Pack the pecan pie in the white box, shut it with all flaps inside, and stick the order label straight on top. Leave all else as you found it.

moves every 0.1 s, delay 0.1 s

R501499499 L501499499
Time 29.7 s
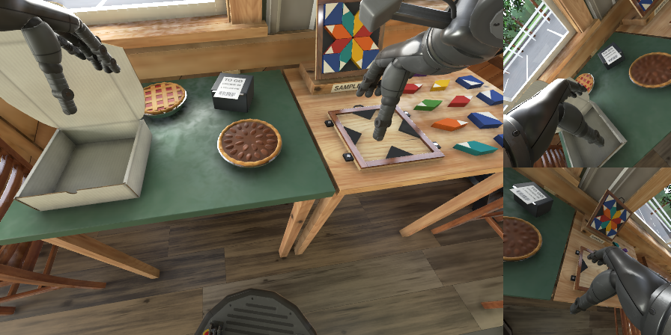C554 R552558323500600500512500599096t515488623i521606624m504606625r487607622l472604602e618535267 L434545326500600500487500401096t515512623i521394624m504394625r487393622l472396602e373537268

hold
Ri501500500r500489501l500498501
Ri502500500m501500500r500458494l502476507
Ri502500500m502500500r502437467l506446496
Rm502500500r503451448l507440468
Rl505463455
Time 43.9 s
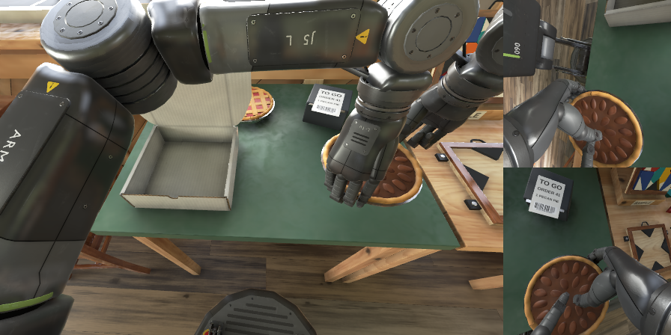C554 R562577316458588476560547565070t515504625i524589625m507589625r490540566l478539560e624547260 L542576304546586524556451566083t515502624i521405625m504404625r487404621l472403606e463526306

R451495503 L454495505
R451495502e474488529 L454495505r501507502
R451496502i499490500e473481526 L454496505
R452496503m500501500e471483525 L455496506i499503500
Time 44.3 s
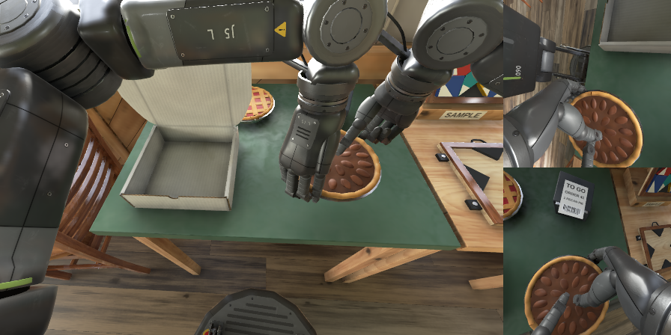C554 R544576318459588476560547565071t515504625i524590625m506589626r490540566l478539560e614544272 L524575306546586524556451567083t515502624i522404626m504404625r488403622l472403606e445526308

R451497503 L454496506r500508501
R451498504 L454497507
R451498504 L455498507
R451498505 L455499508r500509500
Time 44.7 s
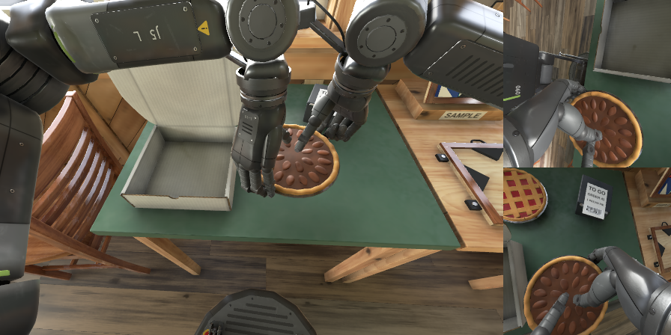C554 R526575321459588475560547565071t515504625i524589625m506590625r490540566l478539560e602539282 L505575308546585524556451567083t515502624i521405625m504404625r488403622l472403606e427527307

R451498505i499491501 L455499508
R452499506 L455499509i500502501e458505484
R452499506e458494516 L455500509
R453500507 L456501510
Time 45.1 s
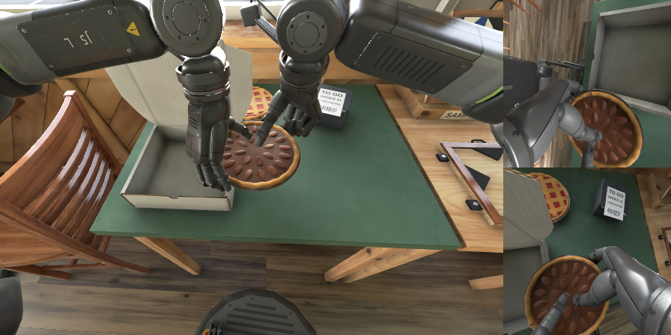C554 R507575324459588475560547565071t515504625i523590625m506590625r490540566l478539560e586537291 L487575311546585524556451567083t515502624i521404625m504404625r487404621l472403606e410529302

R453500508 L457500511r501507501
R453502509 L457501512
R454502510i499490500 L458502513
R455503510e455493503 L459502513
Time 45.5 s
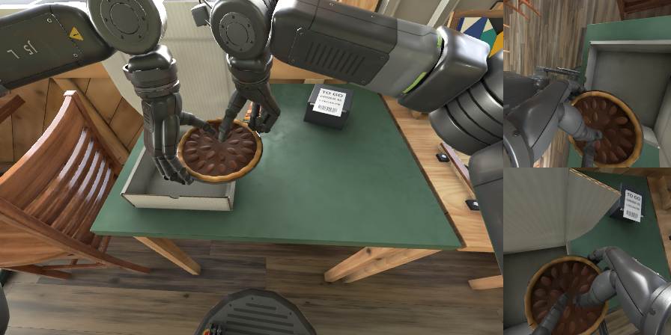C554 R489577328459588475561547564071t515504625i523590626m506590625r490540566l478539560e569536296 L469576316546585523556451567083t515502624i521404626m504404625r488404622l472403606e396533294

R457503509e455485499 L461502513
R462501508i500491500e459483496 L465501512
R468501507e463490496 L471502510
R476500505e470496497 L479501508i499502500
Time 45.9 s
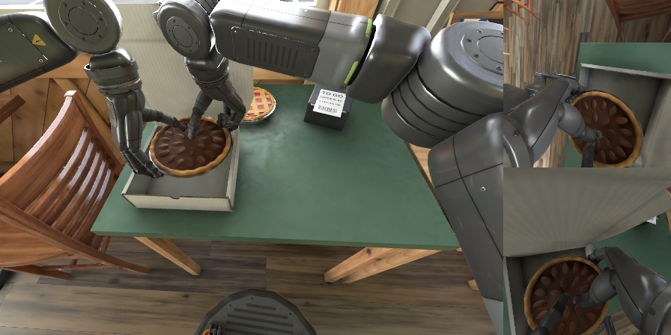C554 R474579334459588475561547565071t515504625i523589625m506590625r490540566l478539560e552532296 L453578321546585523556451567083t515502624i521404626m504404625r488404622l472403606e386538286

R484499503 L488500506
R491499501 L495499504r500507501
Ri500492501 L499498502i500502500
hold
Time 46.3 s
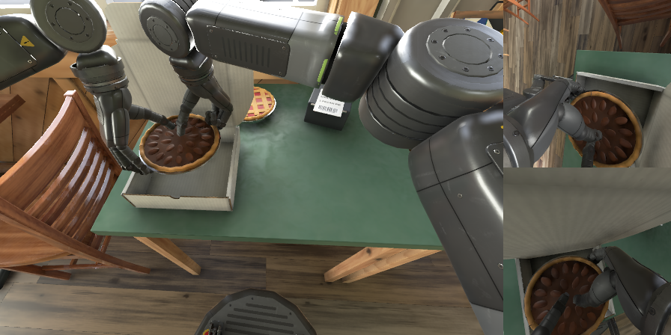C554 R468579336459588475561547565070t515504625i524589625m506590625r490540566l478539560e544531295 L448579323546586524556451567083t515502624i521404625m504404625r488403622l472403606e383539283

hold
hold
R498503497 L502503499
R498509497 L502509499
R498517496 L502517500
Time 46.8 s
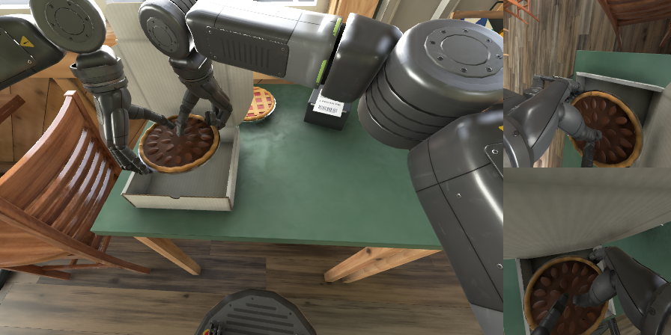C554 R468580336458588476560547565071t515504625i524590626m506590625r490540566l478539560e544532295 L448579323546586524556451567083t515502624i521405625m504404625r487403622l472403606e383539283

R499522497i499492500 L502523500
R499527497 L502526500
R499527497 L502526500
R499524496 L502524500r500508500
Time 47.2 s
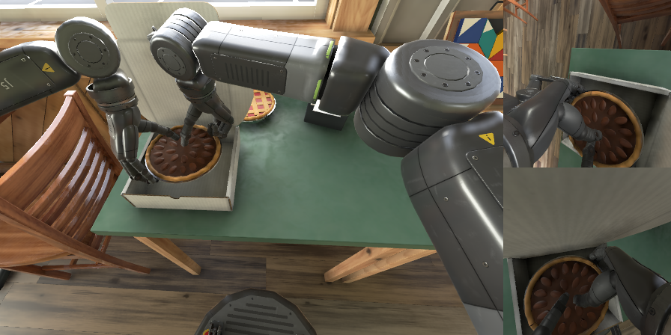C554 R468589336458588476560547565071t515504625i524589625m506590625r490540566l478539560e545537296 L448588323546586524556451567083t515502624i521404625m504404625r487403622l472403606e382543282

R499519497 L502519500
R499514497 L502514500
R498510497 L502510500i501501501
R498506497e498508500 L502505500
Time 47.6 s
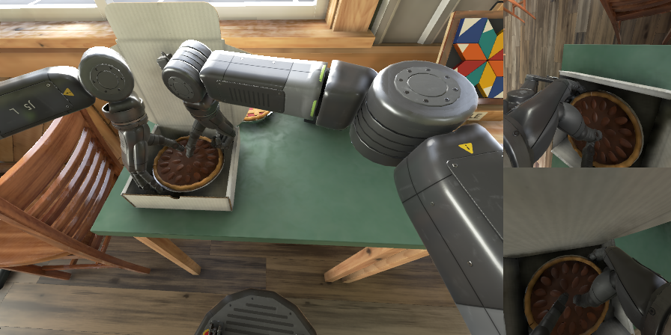C554 R468598336458588475560547565071t515504625i524589625m506590625r490540566l478539560e545542297 L448597323546586524556451567083t515502624i521405625m504404625r487404621l472403606e381546282

R498503496e496510501 L502503500r501506501
R499501496
hold
Li499502500
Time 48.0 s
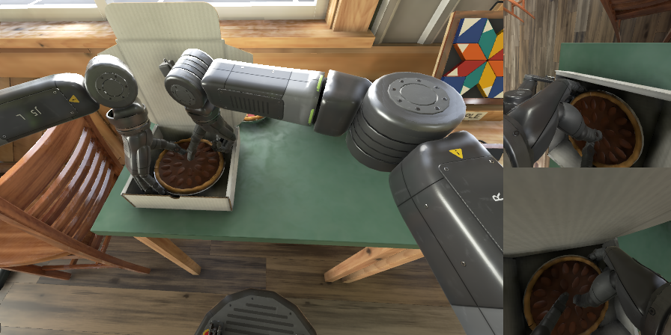C554 R468600336458588476560547565071t515504625i524589625m506590625r490540566l478539560e545545297 L448600323546586524556451567084t515502624i522404626m504404625r488404621l472403606e381547282

Lr500506501
hold
Rt500494500i499500501m500506500 Lt500505500i499496500m500495500r500501501l500496498
Rt500488500i499507502m500511500 Lt500510499i499493500m500490500r501496502l500492496
Rt500485498i499509501m500515500 Li499493499r501495501
R499499498500500500500t500490498i499506499 Li500493498r501495501
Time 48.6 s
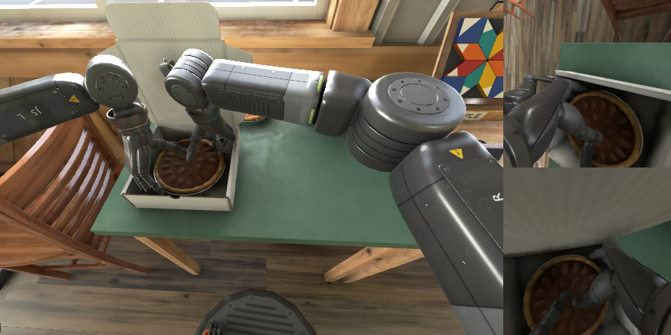C554 R468600335458588476560547565083t515497625i523595626m506596626r490540566l478539560e545545298 L448600323546586524556451567094t515508624i521399625m504399625r487401622l472400605e381547282

R499500498i499506498 Lr500494500
Ri500505498m500508499 Li500497498r500495499
Ri500505498m500509499 Li500499499
Ri501504498m500509499
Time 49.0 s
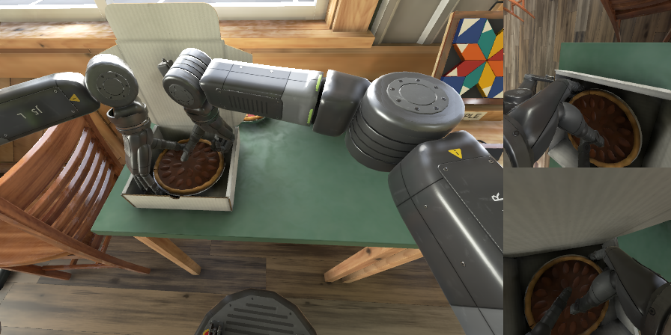C554 R467600335459588476561546565096t515488623i522604625m506602626r490540566l478539560e545545298 L448599324546586524556451567096t515512623i521392623m504394625r488394623l472396602e381547283

Rm500510498 Li500502501r500500499
Rm500511498 Li500505502
Li500506502
Rm501511498 Li500506502
Rm501511498 Li500506502
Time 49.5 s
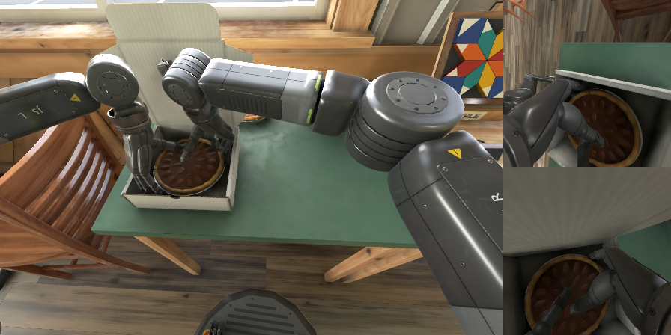C554 R467600335459588476561546565096t515488623i523606624m506604625r490540566l478539560e545545298 L448600324546586524556451567096t515512623i521396624m504394625r488393621l472396602e382547283

Ri501503498m501512498 Li500506502
Li500507502
Ri501503499 Li500507502
Rm500511499 Li499507502
hold
Ri501500500
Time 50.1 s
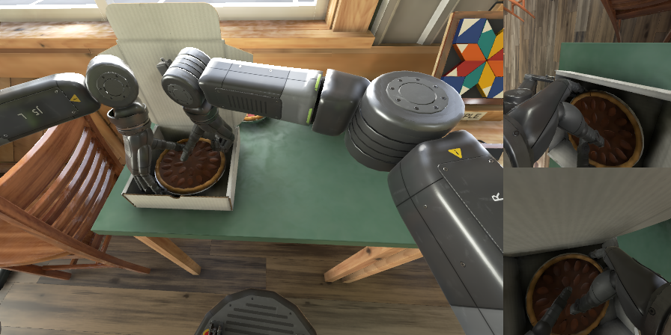C554 R467599336459588476561546565096t515488623i524609623m506607625r490540566l478539560e545544298 L448600324546586524556451567096t515512623i521401626m504394625r488393621l472396602e381547283

Ri501498501
Li500503500
Ri500497501m500508499 Li500502500
Ri500496501m500507499
Ri499496501
Li500502501
Rm500507499
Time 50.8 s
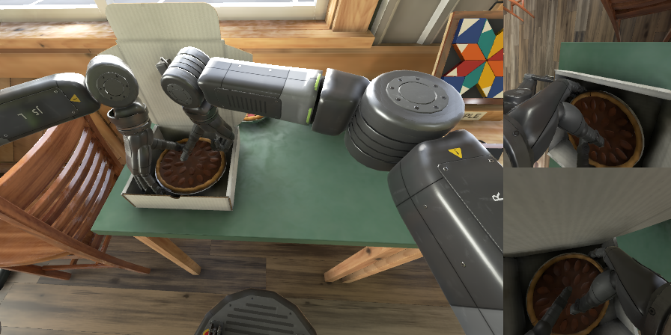C554 R467599336459588477561545565096t515488623i524606624m506608625r490540566l478539560e544544298 L448600324546585524556451567096t515512623i521401626m504394625r488393621l472396602e381547283

Rm500506499 Li500502500
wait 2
Ri500498500m500505499 Li500501500
Ri500496501
Ri500495502 Li500502501
Ri499495502
Ri499492502 Li500503501
Rm500505500
Ri500492502
Ri500493502
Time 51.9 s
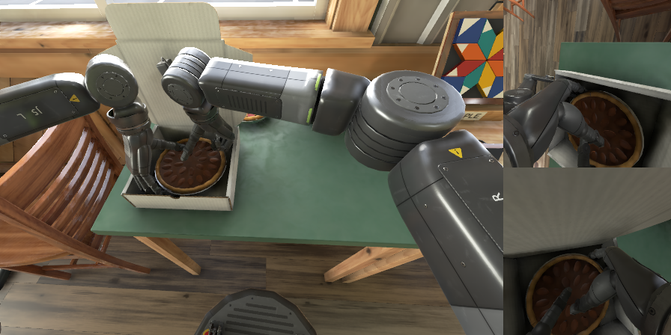C554 R468599336459588477561545565096t515488623i523601625m506606625r490540566l478539560e545544298 L448600324546585524556451567096t515512623i521402626m504394625r488393621l472396602e381547283

Ri500493502
Ri499492502 Li499503501
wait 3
Ri500493501m500506499 Li500504500
Li500503500
Li500502500
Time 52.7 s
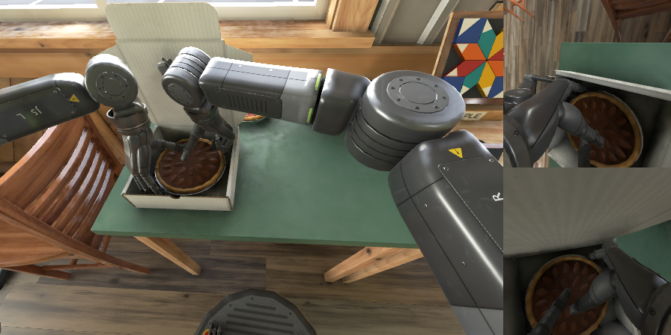C554 R468599336459588477561545565096t515488623i523597626m506606625r490540566l478539560e545544298 L448600323546585524556451567096t515512623i521401626m504394625r488393621l472396602e381547282

Ri500494502 Li500503501
Ri500494502 Li500505502
Ri500495501 Li500505501
Ri500495500
Ri501497500 Li499505501
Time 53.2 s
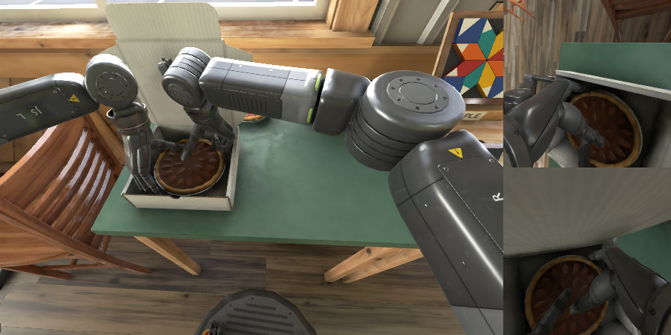C554 R468599336459588477561545565096t515487623i523598627m506606625r490540566l478539560e545544298 L448600323546586524556451567096t515512623i521400626m504394625r488393621l472396602e381547282

Li499504501e499497499
R500501498i500496501 L500498499i499505501
R500500499 L500496498i500505501
R501499499 L499495497
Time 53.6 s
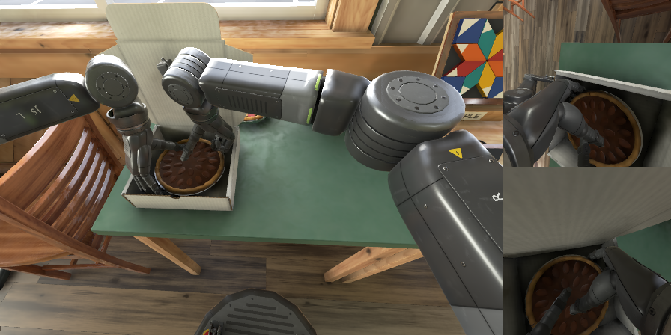C554 R468599336459588476561545565096t515487623i524598626m506607625r490540566l478539560e545544298 L448600323546585524556451567096t515512623i520401626m504394625r488393621l472396602e381546282

R502496500 L498494496i500505501
R502494500 L497493495
R502488500i500497501m500503500 L497487495
R501480499m500497500 L498480496
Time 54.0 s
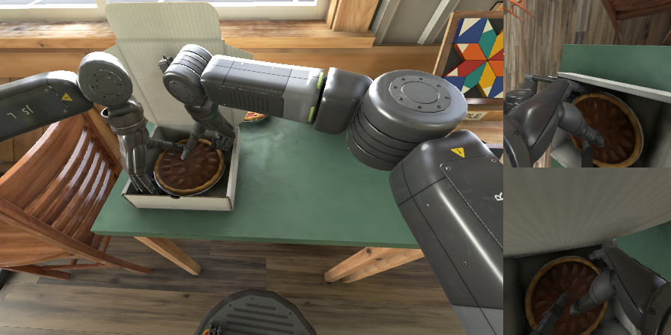C554 R468598336459588476561546565096t515487623i523596627m506611625r490540566l478539560e545544297 L447598322546585524556451567096t515512623i521404626m504394625r488393621l472396602e380546281

R502470499i500498500m500495500 L500471497
R504464498501499500500i500497500m500496500 L501465499500499500500
R514462495504499499500i500505499 L504465501499496497500i499499500
R529465490508499498500i500510498e531477498 L508472503497491494500i500490498
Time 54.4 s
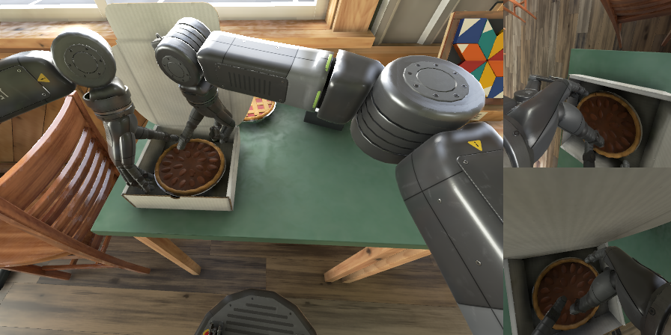C554 R469588336459588476560546565096t515487623i523594627m506607625r490540566l478539560e546539297 L446587321546585524555451567096t515512623i521406627m504394625r488393621l472396602e380543280

R545468488512498498500i500509498e548474496 L512478505496486492500i501489498
R555471487515497496500 L516482506495482490500i501492498
R560471491518496494500i500502499 L518482506494479488500
R559471496520496492500 L520482506493478487500e501498501
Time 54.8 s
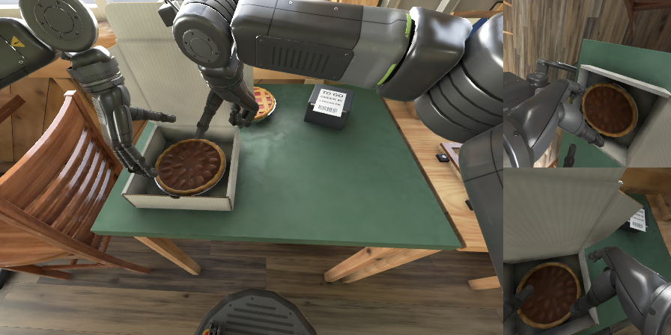C554 R485575332462592489560533573096t515487623i523605625m506607625r490540566l478539560e563529295 L450577324550581529537450578096t515512623i521396625m504394625r488393621l472396602e381541281

R556470504522496490500 L521480505492477486500e500495499
R553469511525495488500 L522479504491476486500e499496498
R549468518527494486500 L522478503491476485500e498499497
R542467522528494484500 L522479502491476486500e497503497
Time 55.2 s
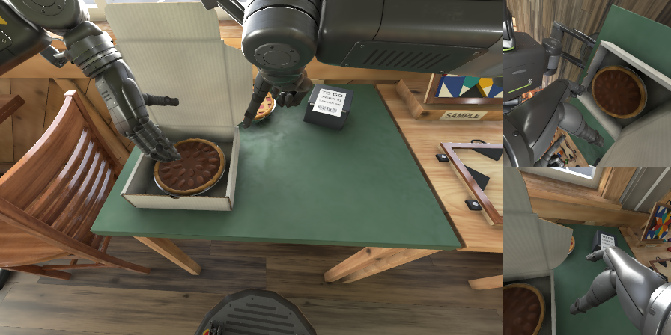C554 R508563335475595518557500582096t515488623i523602626m506607625r490540566l478539560e583520287 L459570327554575537499456590096t515512623i521394624m504394625r488393621l472396602e381539281

R532466523529495482500 L521479501492476486500e496501495
R522467522529495481500 L519480501492477487500
R513467518528494480500 L516480501493479487500
R507467513528494480500e498487493 L515483500494479487500
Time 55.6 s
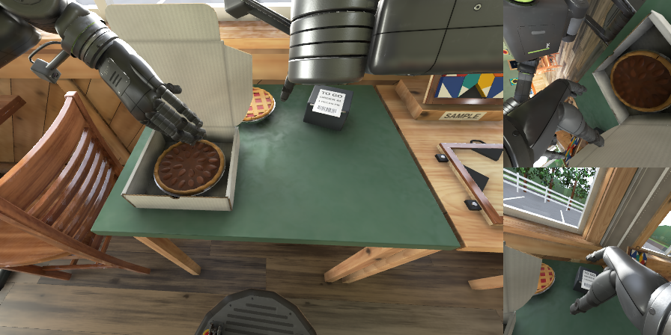C554 R523549346494584553544454577096t515488623i523602626m506607625r490540566l478539560e591515281 L467561328554570547461471587096t515512623i521394624m504394625r488393621l472396602e380539280

R500467507528493480500e494486494 L513484500494479487500
R494466500527493480500e491486495 L511484500495480487500
R492471496523494482500e490489497 L508486501496484489500
R492478494518496487500e493491498 L505490501497488491500
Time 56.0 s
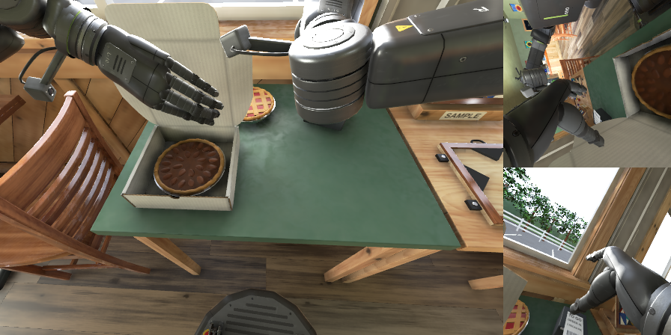C554 R524535351509557581519419555096t515488623i523602626m506607625r490540566l478539560e589509278 L472554329551565557433488573096t515512623i521394624m504394625r488393621l472396602e377540276

R495487495511497492500 L503494501499493495500
L502497499500497498500
hold
R502499499 L501499499
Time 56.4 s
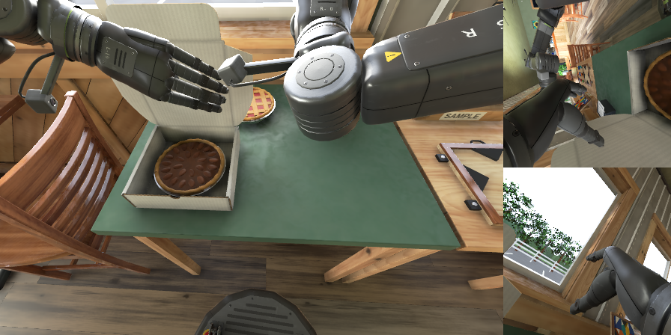C554 R521528350511541591505409540096t515488623i523602626m506607625r490540566l478539560e588506277 L473552330549562561424496565096t515512623i521394624m504394625r488393621l472396602e375541274

L501499499500500500500
hold
hold
R502499499
R503499499 L502499498
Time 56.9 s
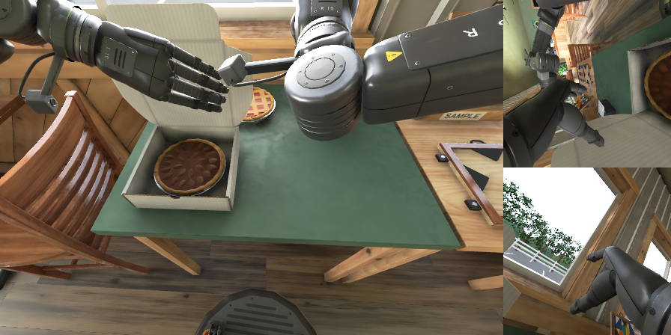C554 R521528350511541591505409541096t515488623i523602626m506607625r490540566l478539560e588506277 L473552330549562561424496565096t515512623i521394624m504394625r488393621l472396602e375541274

hold
hold
hold
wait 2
B496505502
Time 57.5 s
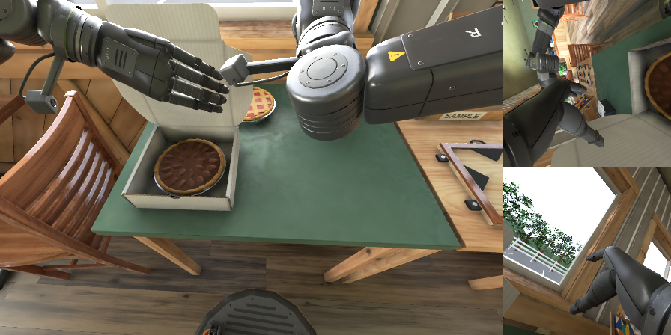C554 R522528350511541591505409541096t515488623i523602626m506607625r490540566l478539560e588506277 L474552330549562561424496565096t515512623i521394624m504394625r488393621l472396602e375541274

R501499498 B489516506
B480528510
L495498496 B472538514
B467544517
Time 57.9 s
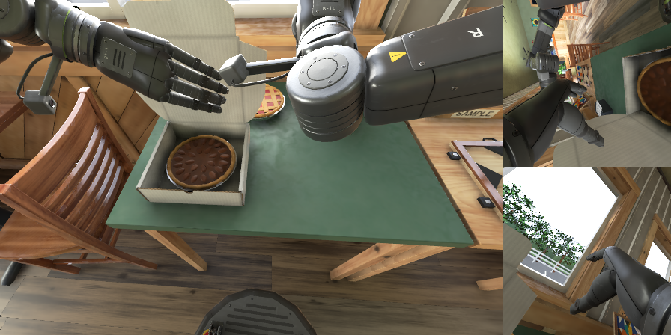C554 R521528349511541590505409541096t515488623i523602626m506607625r490540566l478539560e589506277 L473552329548563561424496565096t515512623i521394624m504394625r488393621l472396602e376540274

B465546517
B468543516
B473536514
B481526510
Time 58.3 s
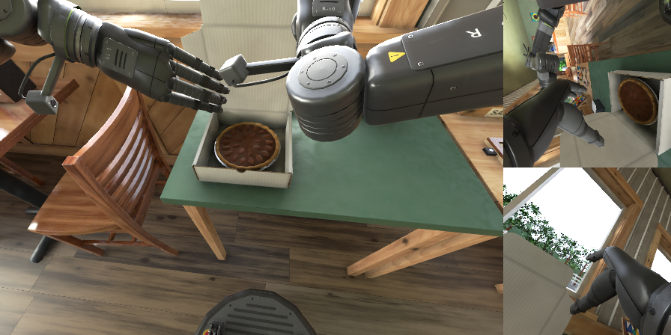C554 R522528350511541591505409540096t515488623i523602626m506607625r490540566l478539560e592506278 L474552330549562561424496565096t515512623i521394624m504394625r488393621l472396602e379541276

B490513505
hold
hold
hold
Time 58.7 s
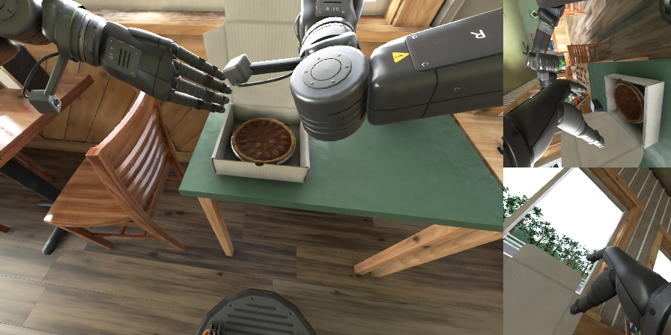C554 R523528350512541591505409541096t515488623i523602626m506607625r490540566l478539560e589507277 L475552330549562561424496565096t515512623i521394624m504394625r488393621l472396602e376540275

hold
hold
hold
hold
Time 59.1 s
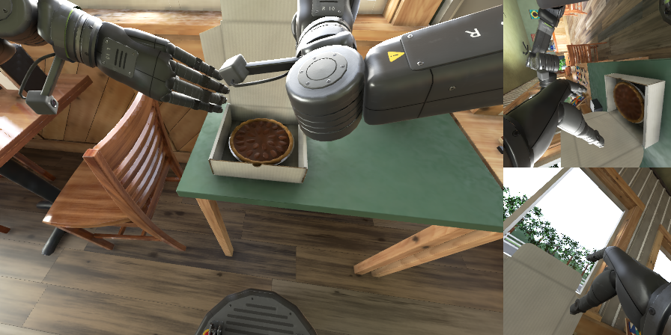C554 R522528350511541591505409541096t515488623i523602626m506607625r490540566l478539560e588506277 L474552330549562561424496565096t515512623i521394624m504394625r488393621l472396602e376541274

hold
R501499499
hold
hold
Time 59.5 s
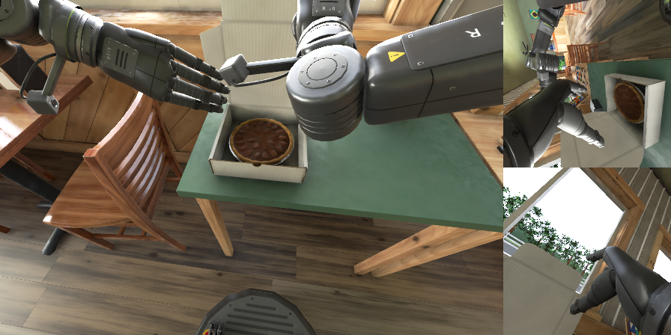C554 R521528350511541591505409541096t515488623i523602626m506607625r490540566l478539560e588506277 L474552330549562561424496565096t515512623i521394624m504394625r488393621l472396602e375541274

hold
hold
R502499499
hold
hold
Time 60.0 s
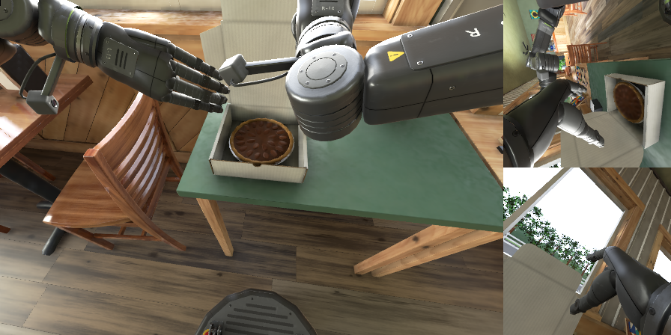C554 R521528350511541591505409541096t515488623i523602625m506607625r490540566l478539560e588506277 L474552330549562561424496565096t515512623i521394624m504394625r488393621l472396602e375541274

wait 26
Li501500500r499513502l500503502
Li502500500m501500500r500543494l502527507
Li502500500m502500500r502563467l506556494
Lr503549450l507559464
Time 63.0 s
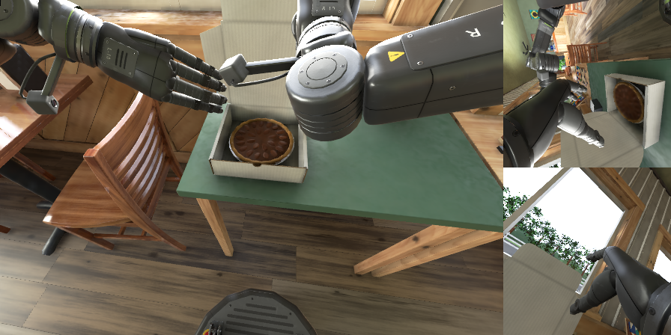C554 R522528350511541591505409541096t515488623i523603625m506607625r490540566l478539560e588506277 L474552330549562561424496565096t515512623i522395624m504394625r487412622l472405607e375541274

Lr502521458l504532454
Ll501508467
Ll500499487
Lr500499495l501500495
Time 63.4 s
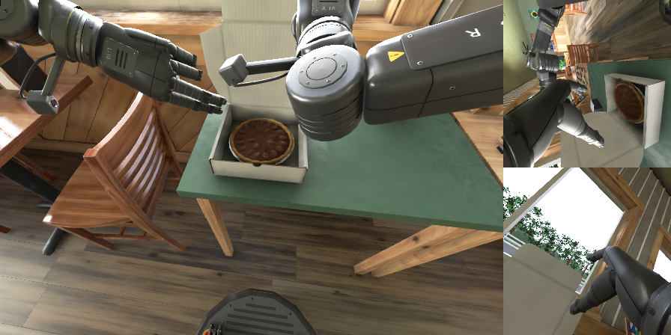C554 R522528350511541591505409541096t515488623i523603625m506607625r490540566l478539560e588506277 L474552330549562561424496565096t515512623i523394624m506394625r490461571l478461564e375541274

Lr500500498
R499499500t500511501i501496500m500493500 L498499504t500495501i500509501m500506500r500499497l500500499
R496500502t500517501i501490500m500488500 L495500512t500489501i500514501m500511500
R492502506t500516501i500491500m500487501 L489501526499500500500t500489501i500513500m500512500
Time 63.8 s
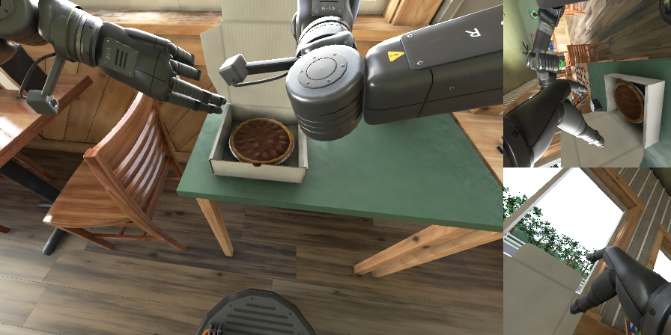C554 R521528350511541591505409541096t515490623i523601626m506605625r490540566l478539560e588506277 L473552331549562561424496565096t515511623i523397625m506395625r490460568l479461560e375541274

R487503510t500507500i500494498m500487500 L484502541t500487500i500511500m500512500
R484503513t500505500i500493499m500494500 L481502550499500500500t500488500i500512500m500512500
R483503515i500496500m500495500e479502510 L479502552499500501500t500488500i500511500m500512500
R487502518i500499500m500499500 L483502542499500501500t500489500i500505500m500511500
